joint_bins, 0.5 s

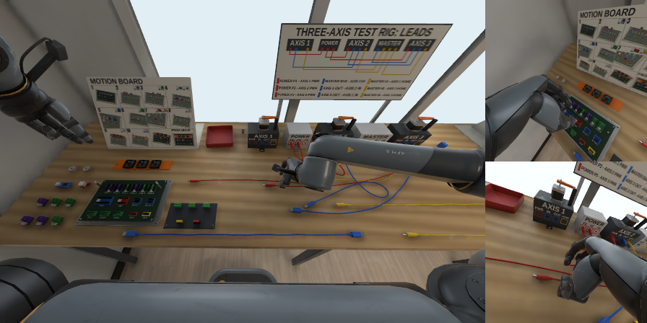R joints 55 79 -67 132 -136 65 -79, 448 -141 53, 2 25 -97, 95 -32 -6, 9, tips 18 28 107, 25 64 108, 6 44 75, -13 41 66. L joints 118 121 -102 117 -95 93 -97, 421 401 284, -1 -25 -97, -41 -88 23, 20, tips 16 -28 124, 25 -65 124, 6 -65 124, -13 -41 66. Torso joints 651. Base. Camera 125 0 559, 62 0 -78, 1 -100 0

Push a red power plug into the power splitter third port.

117 90 116 110 95 138 143 20 128 126 129 128 130 130 128 128 129 128 128 128 128 128 128 129 128 128 128 52 128 128 128 128 128 128 128 128 128 128 128 128 128 128 128 128
